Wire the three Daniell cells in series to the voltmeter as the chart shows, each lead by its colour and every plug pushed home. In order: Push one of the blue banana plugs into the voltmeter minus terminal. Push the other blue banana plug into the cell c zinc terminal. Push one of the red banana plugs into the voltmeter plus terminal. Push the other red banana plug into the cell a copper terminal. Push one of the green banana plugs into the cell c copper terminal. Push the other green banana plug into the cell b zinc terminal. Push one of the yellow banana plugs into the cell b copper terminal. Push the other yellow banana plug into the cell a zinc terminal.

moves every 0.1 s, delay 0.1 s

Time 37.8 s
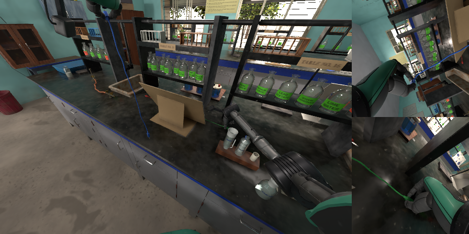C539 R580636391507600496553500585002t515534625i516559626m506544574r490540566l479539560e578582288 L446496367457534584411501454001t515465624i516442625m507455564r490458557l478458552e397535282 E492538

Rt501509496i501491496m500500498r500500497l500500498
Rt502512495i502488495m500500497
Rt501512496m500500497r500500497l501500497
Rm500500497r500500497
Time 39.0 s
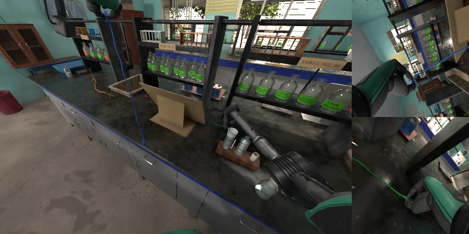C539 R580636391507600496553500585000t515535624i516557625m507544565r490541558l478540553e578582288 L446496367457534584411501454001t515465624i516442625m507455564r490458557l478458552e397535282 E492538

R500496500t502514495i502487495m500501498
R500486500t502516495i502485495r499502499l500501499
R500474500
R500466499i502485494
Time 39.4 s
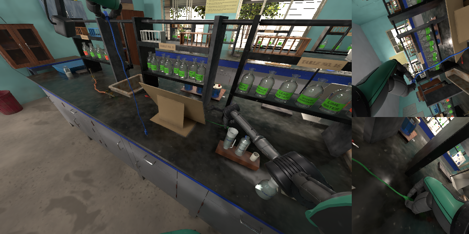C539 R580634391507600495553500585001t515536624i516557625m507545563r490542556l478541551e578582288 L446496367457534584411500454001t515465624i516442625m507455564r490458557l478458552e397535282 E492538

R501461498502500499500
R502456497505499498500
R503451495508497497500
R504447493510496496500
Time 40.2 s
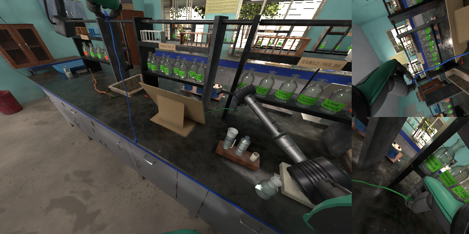C539 R583596388515598516547479586000t515536624i516557625m507545563r489543556l478542551e590579282 L446496367457534584411501454001t515465624i516442625m507455564r490458557l478458552e397535282 E492538

R502444495513496495500
R501444495513496495500
R500444495513496495500
R499443496513495495500
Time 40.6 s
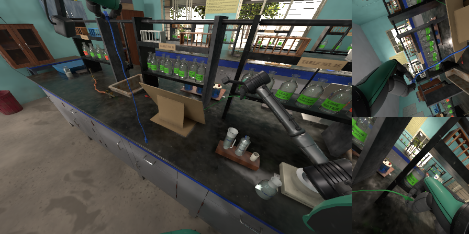C539 R584574387521591535540460582000t515536624i516557625m507545563r489543556l478542551e597575279 L446496367457534584411500454001t515465624i516442625m507455564r490458557l478458552e397535282 E492538

R498444497513495494500
R498444498513496494500e507487503
R498444498513496495500e506486504
R497444498513496495500e505487505
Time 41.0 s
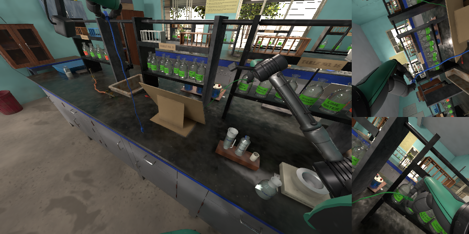C539 R583550386525582552531442576000t515536624i516557625m507545563r489543556l478542551e600571280 L446496367457534584411501454001t515465624i516442625m507455564r490458557l478458552e397535282 E492538

R496445498514496495500e503488506
R493448497514496495500
R489452496513496495500
R480462494512496495500
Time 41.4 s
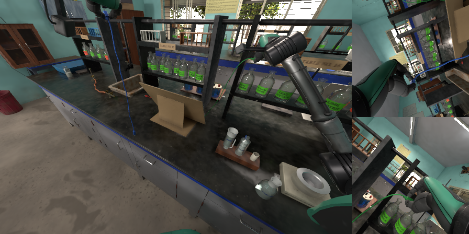C539 R582528386528568568522427565000t514536624i516557625m507545563r489543556l478542551e601565282 L446495367457534584411500454001t515465624i516442625m507455564r490458557l478458552e397535282 E492538

R473473492511496495500
R469484491509497496500
R468491491508498497500
R468496491507498498500
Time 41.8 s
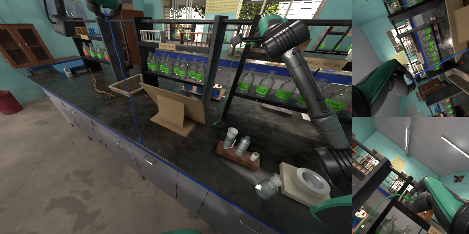C539 R572515383528556578514417554000t514536624i516557625m507545563r489543556l478542551e599565285 L446495367457534584411500454001t515465624i516442625m507455564r490458557l478458552e397535282 E492538

R471498492506498498500
R477499494504498498500e494502503
R485499496503499499500
R493499497
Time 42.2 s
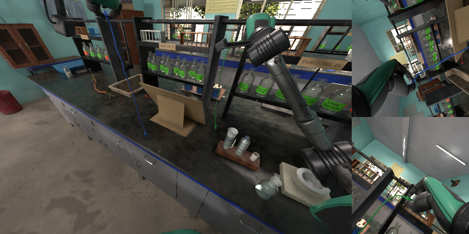C539 R561514380527548583510412547000t514536624i516557625m507545563r489543556l478542551e595568287 L446496367457534584411500454001t515465624i516442625m507455564r490458557l478458552e397535282 E492538

hold
hold
hold
R500499500
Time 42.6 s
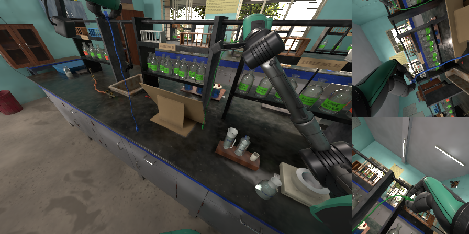C539 R559514380527547584510412546000t514536624i516557625m507545563r489543556l478542551e594568287 L446496367457534584411500454001t515465624i516442625m507455564r490458557l478458552e397535282 E492538

Rt504516494
hold
hold
hold
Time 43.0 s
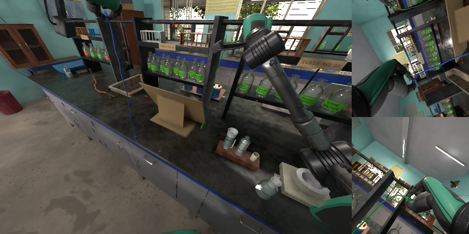C539 R559513380527547584510412546000t515536624i516557625m507545563r489543556l478542551e594568287 L446496367457534584411501454001t515465624i516442625m507455564r490458557l478458552e397535282 E492538

hold
hold
hold
hold
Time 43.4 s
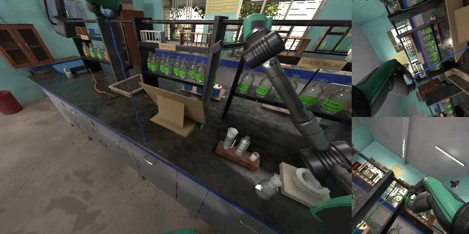C539 R559513380527547584510412546000t515536624i516557625m507545563r489543556l478542551e594568287 L446496367457534584411500454001t515465624i516442625m507455564r490458557l478458552e397535282 E492538

hold
hold
hold
hold
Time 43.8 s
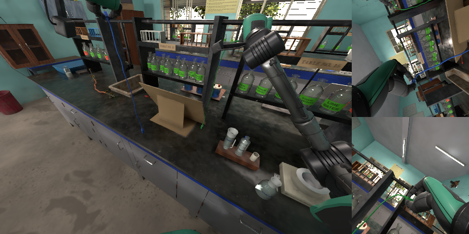C539 R559513380527547584510412546000t515536624i516557625m507545563r489543556l478542551e594568287 L446496367457534584411501454001t515465624i516442625m507455564r490458557l478458552e397535282 E492538

hold
B498501500
B492504500
B481510500
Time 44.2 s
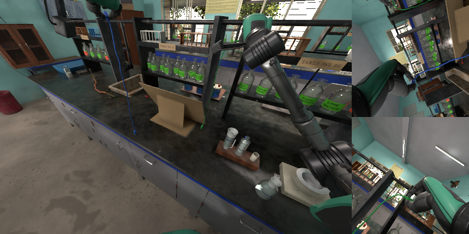C539 R559514380527547584510412546000t515536624i516557625m507545563r489543556l478542551e594568287 L446496367457534584411500454001t515465624i516442625m507455564r490458557l478458552e397535282 E492538

B469516500
Rt502515495 B460521500
B454524499
B450526499
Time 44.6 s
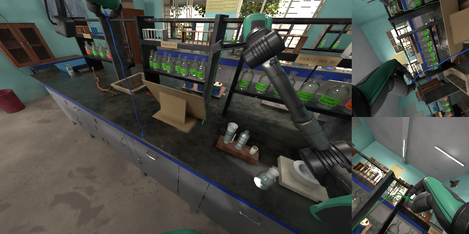C539 R559514380527547584510412546000t515536624i516557625m507545563r489543556l478542551e594568286 L446496367457534584411500454001t515465624i516442625m507455564r490458557l478458552e397535281 E492538

B449526500
B453524500
B459521500
B467517499
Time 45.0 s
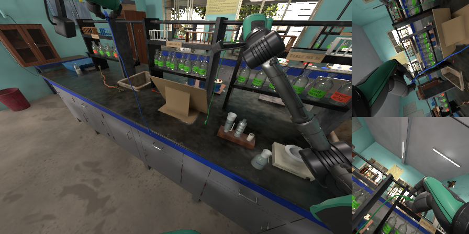C539 R559513380527547584510412546000t515536624i516557625m507545563r489543556l478542551e595568288 L446496367457534584411501454001t515465624i516442625m507455564r490458557l478458552e397535283 E492538

B477512500
B489506500
B498503502
B505503506
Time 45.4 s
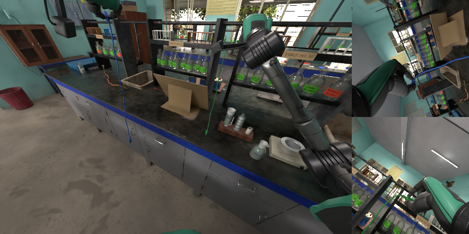C539 R559513380527546584510411546000t515536624i516557625m507545563r489543556l478542551e595568289 L446495367457534584411501454001t515465624i516442625m507455564r490458557l478458552e398535284 E492538

B509505512
B514506517
B517509522
B521511528
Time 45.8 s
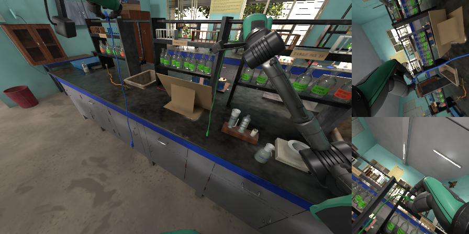C539 R559514380527547584510412546000t515536624i516557625m507545563r489543556l478542551e594568287 L446496367457534584411500454001t515465624i516442625m507455564r490458557l478458552e397535282 E492538

B524514532
B529515537
B532517541
B534518545
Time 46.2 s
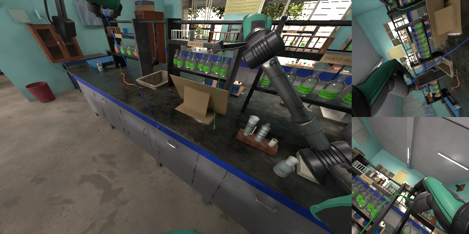C539 R559513380527547584510412546000t515536624i516557625m507545563r489543556l478542551e594568288 L446496367457534584411500454001t515465624i516442625m507455564r490458557l478458552e397535282 E492538

B536520547
B538522551
B540523553
B542524556
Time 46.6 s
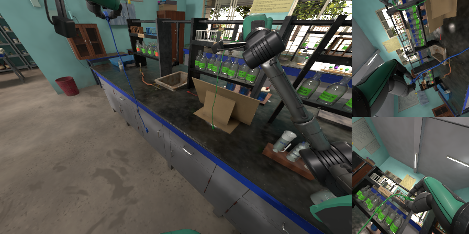C539 R559513380527547584510412546000t515536624i516557625m507545563r489543556l478542551e594568287 L446496367457534584411500454001t515465624i516442625m507455564r490458557l478458552e397535282 E492538

B544525557
B544525558
B544525558
B544525559
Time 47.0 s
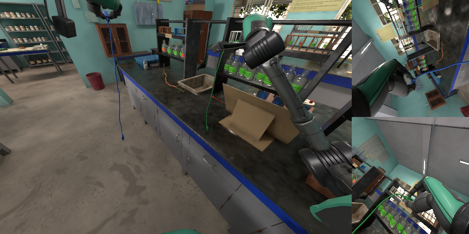C539 R559514380527547584510412546000t515536624i516557625m507545563r489543556l478542551e594568287 L446496367457534584411500454001t515465624i516442625m507455564r490458557l478458552e397535282 E492538

B544526559
B543525558
B542524556
B541523553
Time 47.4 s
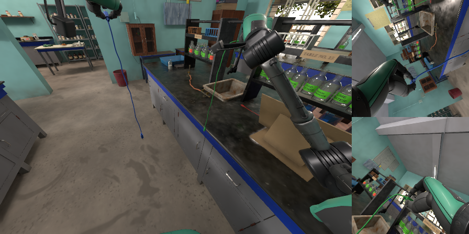C539 R559514380527547584510412546000t515536624i516557625m507545563r489543556l478542551e594568287 L446496367457534584411500454001t515465624i516442625m507455564r490458557l478458552e397535282 E492538

B539522551
B537521549
B534519546
B532518541
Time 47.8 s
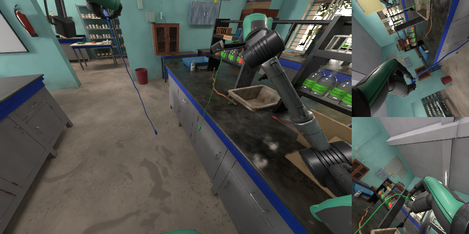C539 R559514380527547584510412546000t515536624i516557625m507545563r489543556l478542551e594568287 L446496367457534584411500454001t515465624i516442625m507455564r490458557l478458552e397535282 E492538

B529516537
B526514533
B521511529
B518509524
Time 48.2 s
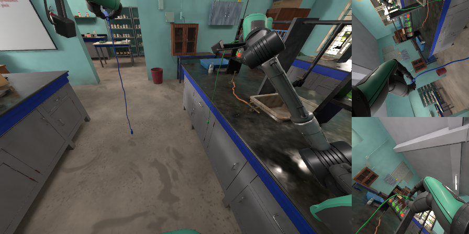C539 R559514380527547584510412546000t515536624i516557625m507545563r489543556l478542551e595568287 L446496367457534584411501454001t515465624i516442625m507455564r490458557l478458552e398535282 E492538

B514507518
B510505513
B506503508
hold
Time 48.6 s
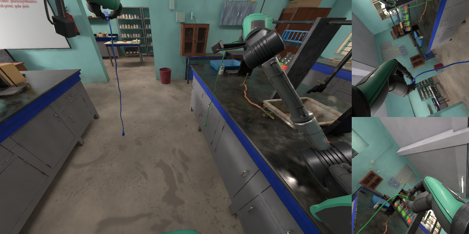C539 R559514380527547584510412546000t515536624i516557625m507545563r489543556l478542551e595568287 L446496367457534584411501454001t515465624i516442625m507455564r490458557l478458552e397535282 E492538

B502501500
B502500499
B504500499
B506500500
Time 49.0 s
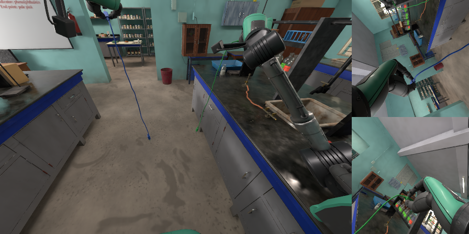C539 R559513380527547584510412546000t515536624i516557625m507545563r489543556l478542551e594568288 L446496367457534584411501454001t515465624i516442625m507455564r490458557l478458552e397535282 E492538

B509500500
B511500500
B512500500
B513500500
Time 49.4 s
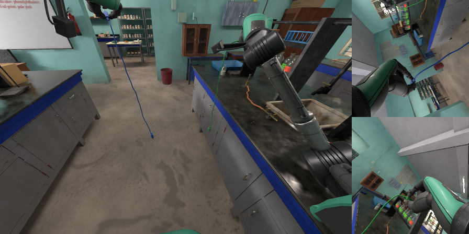C539 R559513380527547584510412546000t515536624i516557625m507545563r489543556l478542551e595568287 L446496367457534584411501454001t515465624i516442625m507455564r490458557l478458552e397535282 E492538

B515499500
B517499500
B519500500
B521500500
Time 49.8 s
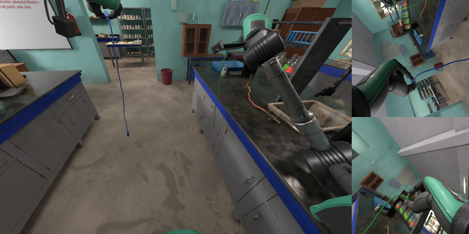C539 R559513380527547584510412546000t515536624i516557625m507545563r489543556l478542551e594568288 L446496367457534584411501454001t515465624i516442625m507455564r490458557l478458552e397535282 E492538

B523500500
B524500500
B525500500
B527499500
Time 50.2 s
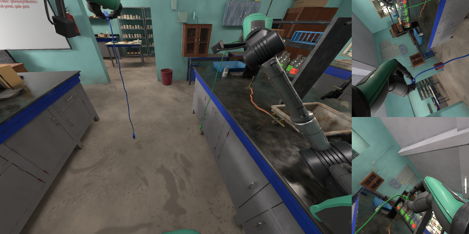C539 R559513380527547584510412546000t515536624i516557625m507545563r489543556l478542551e594568287 L446496367457534584411501454001t515465624i516442625m507455564r490458557l478458552e397535282 E492538

B529499500
B530500499
B531500500
B533500500
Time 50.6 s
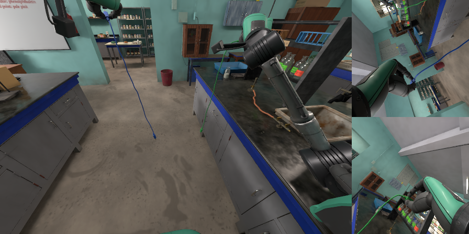C539 R559513380527547584510412546000t515536624i516557625m507545563r489543556l478542551e594568287 L446496367457534584411500454001t515465624i516442625m507455564r490458557l478458552e397535282 E492538

B534500500
Rt501515495 B535500499
B536499500
B538499500
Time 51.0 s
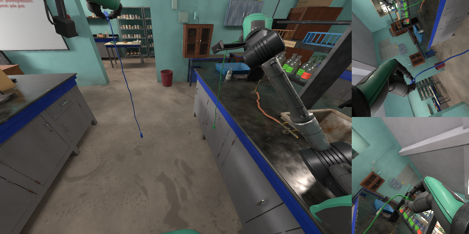C539 R559513380527547584510412546000t515536624i516557625m507545563r489543556l478542551e594568287 L446496367457534584411501454001t515465624i516442625m507455564r490458557l478458552e397535282 E492538

B539500500
B540500500
B541499500
B542499500
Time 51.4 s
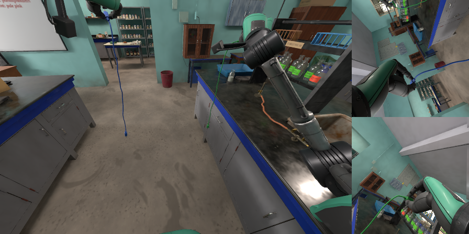C539 R559513380527547584510412546000t514536624i516557625m507545563r489543556l478542551e594568287 L446496367457534584411500454001t515465624i516442625m507455564r490458557l478458552e397535282 E492538

B543500500
B543500500
B544499500
Rt504516495 B545499500
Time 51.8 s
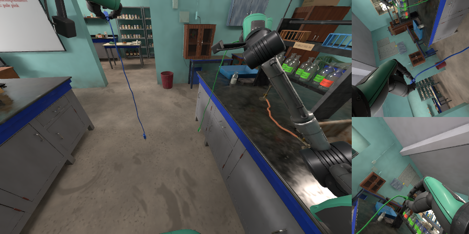C539 R559513380527547584510412546000t514536624i516557625m507545563r489543556l478542551e594568287 L446496367457534584411500454001t515465624i516442625m507455564r490458557l478458552e397535282 E492538

B545500500
B546500499
B546500499
B547499500
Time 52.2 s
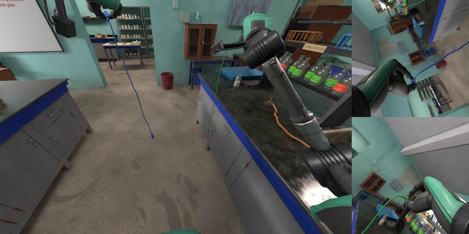C539 R559513380527547584510412546000t514536624i516557625m507545563r489543556l478542551e594568287 L446496367457534584411500454001t515465624i516442625m507455564r490458557l478458552e397535282 E492538

B547499500
B548499500
B547500500
B547500500
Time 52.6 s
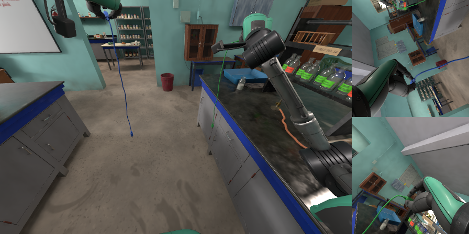C539 R559513380527547584510412546001t514535624i516557625m507545563r489543556l478542551e594568287 L446496367457534584411500454001t515465624i516442625m507455564r490458557l478458552e397535282 E492538

B547500500
B548500500
B548499500
B547499500
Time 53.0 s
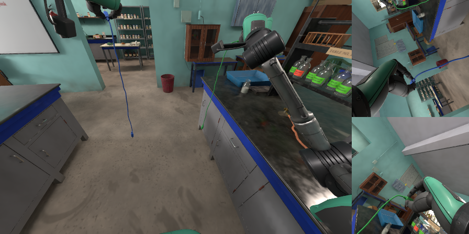C539 R559513380527547584510412546001t514535624i516557625m507545563r489543556l478542551e594568287 L446496367457534584411501454001t515465624i516442625m507455564r490458557l478458552e397535282 E492538

B547499500
B547500499
B546500499
B545500500
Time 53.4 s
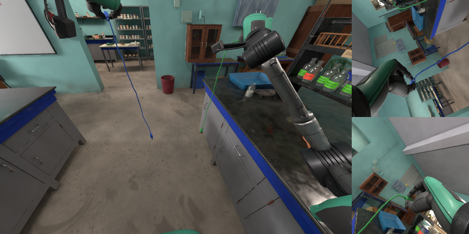C539 R559513380527547584510412546001t514535624i516557625m507545563r489543556l478542551e594568287 L446496367457534584411500454001t515465624i516442625m507455564r490458557l478458552e397535282 E492538

B545499500
B545499500
B544500500
B544500500
